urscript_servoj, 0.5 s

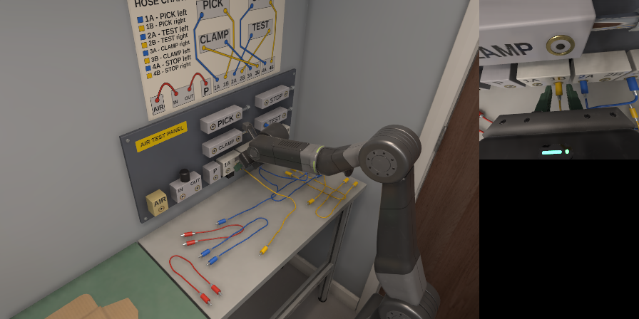R joints -5 28 75 -4 39 7, 699 -24 124, 62 0 -79, 1 -100 0, 28. Torso joints 219. Base. Camera 33 640 804, 58 -58 -57, -70 -71 0
servoj([-0.0807, 0.4830, 1.3091, -0.0773, 0.6847, 0.1155])
rq_move(189)
set_torso([0.219])
set_base([0.000, 0.000, 0.0000])

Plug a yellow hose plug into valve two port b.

servoj([-0.0843, 0.4212, 1.3572, -0.0800, 0.6980, 0.1198])
